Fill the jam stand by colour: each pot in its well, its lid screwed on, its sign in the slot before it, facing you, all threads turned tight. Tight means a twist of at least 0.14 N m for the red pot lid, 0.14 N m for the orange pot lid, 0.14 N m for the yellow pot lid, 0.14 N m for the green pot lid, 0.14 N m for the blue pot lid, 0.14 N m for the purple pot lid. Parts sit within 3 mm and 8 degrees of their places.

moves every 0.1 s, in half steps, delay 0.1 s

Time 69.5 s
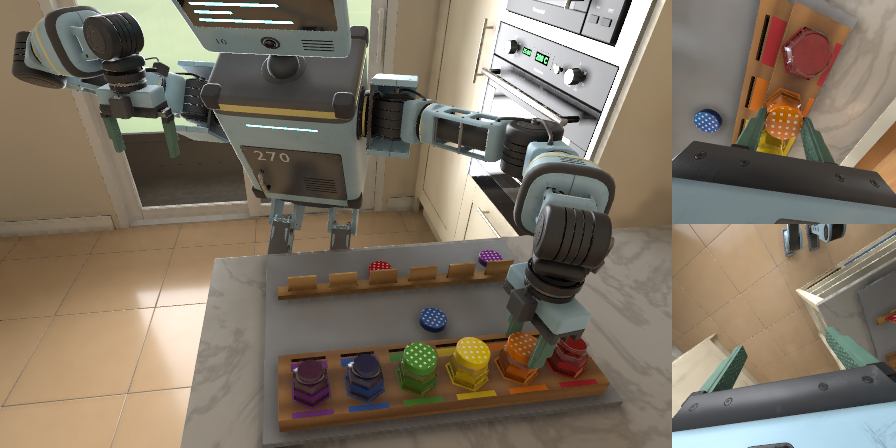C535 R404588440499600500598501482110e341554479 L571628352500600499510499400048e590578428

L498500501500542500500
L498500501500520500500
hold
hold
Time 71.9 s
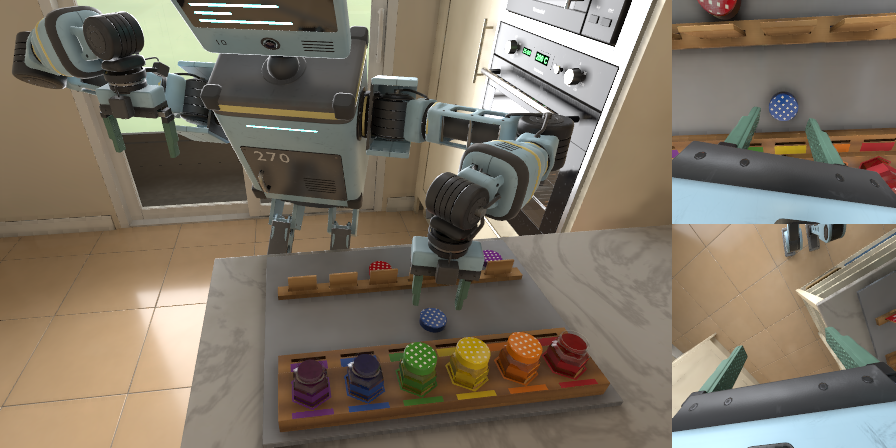C535 R404588440499600500598501482110e341554479 L544634381500600499599500487064e599580437

hold
hold
L500512500
L500532500
L500546500
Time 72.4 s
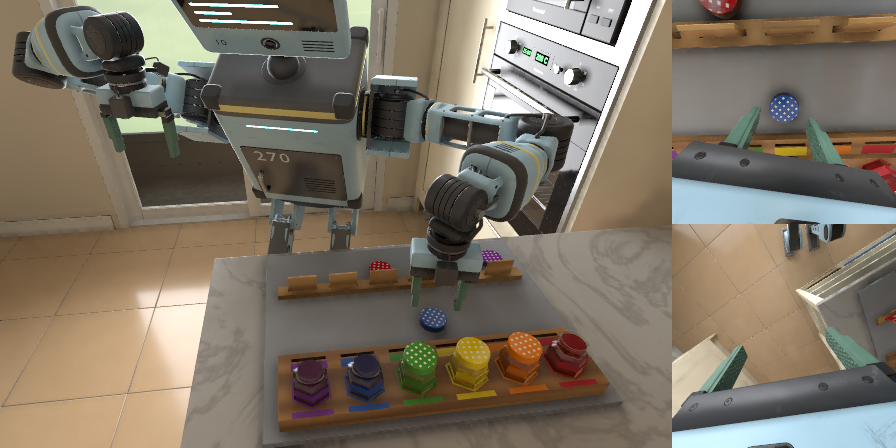C535 R404588440499600500598501482110e341554479 L544637381500600499599500487064e599581437

L500550500
L500540500
L500522500500500500474
L500510500
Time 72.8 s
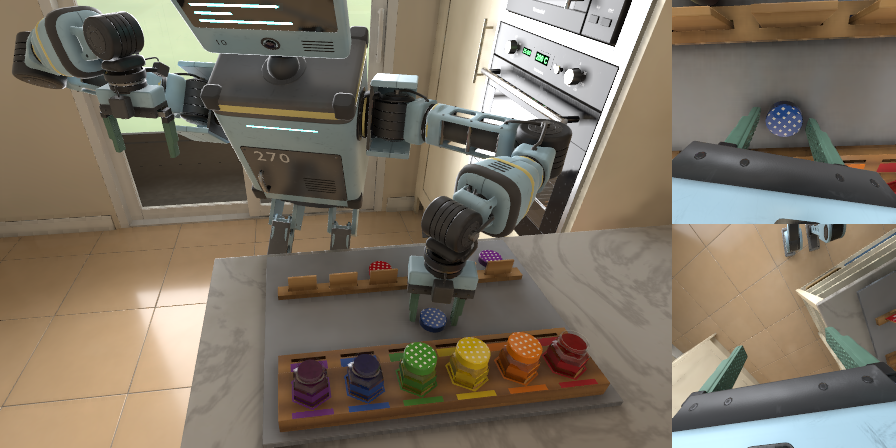C535 R404588440499600500598501482110e341554479 L544645381500600500599500487063e599584437

hold
hold
hold
L498488497500496500500
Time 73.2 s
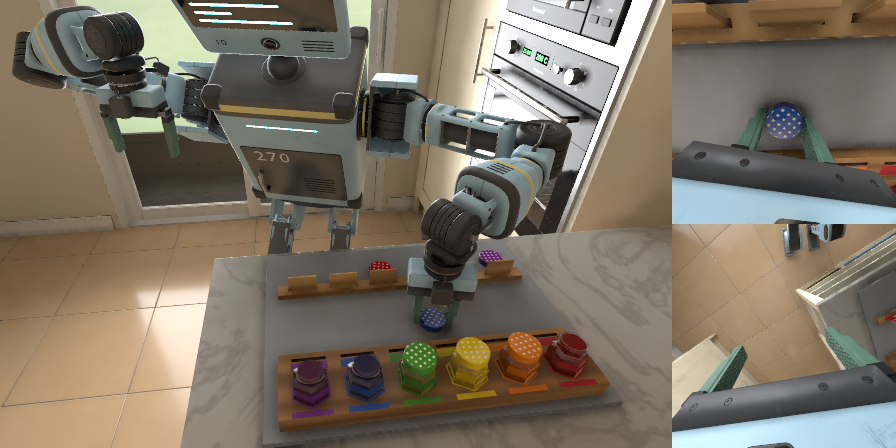C535 R404588440499600500598501482110e341554479 L544646381500600500599500487048e599584437

L494470494500490500500e498482497
L480454477500466500500
L461446456500432500500
L448442440500410500500
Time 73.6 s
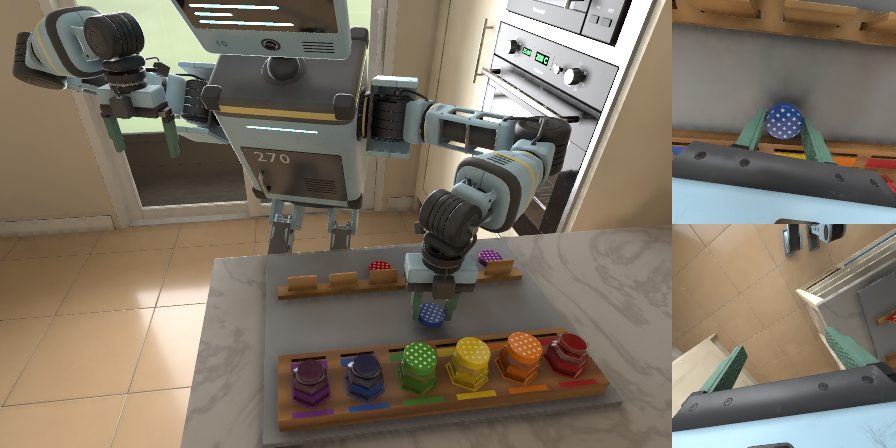C535 R404588441499600500598501482110e341554479 L540637376500600500599500514048e594580432

L443442436500402500500e437470446
L440442435498400501500e432466449
L440440435498400501500e423464449
L442456434500400500500e418472452
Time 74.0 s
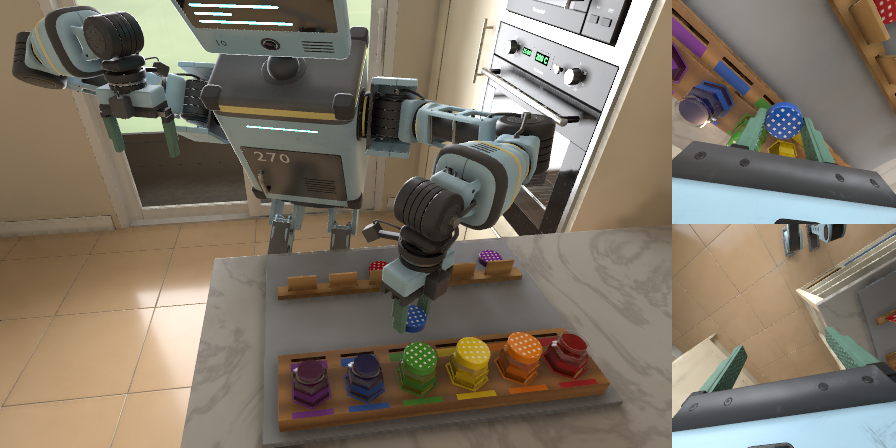C535 R404588440499600500598501482110e341554479 L527624362499600500563500578048e579573420

L442478434500398500500e414484454
L443492436498400501500e414492459
L447498438497406499500e414496466
L456504451497426499500
